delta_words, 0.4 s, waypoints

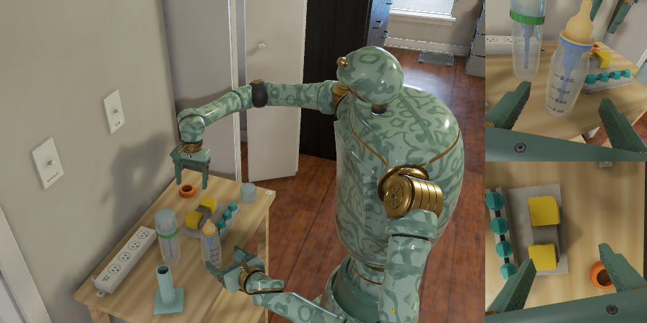R -190 944 1182, -7 98 -18, -96 -2 28, 78. L -78 979 888, -56 26 79, 82 0 58, 84. Base. Camera 1066, -2 59 81, 100 3 0

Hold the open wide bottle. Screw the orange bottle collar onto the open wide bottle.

R left 28 down 44 away 95 tipaway 11 tipright 3 L left 1 down 2 away 4 tipaway 0 B500500500
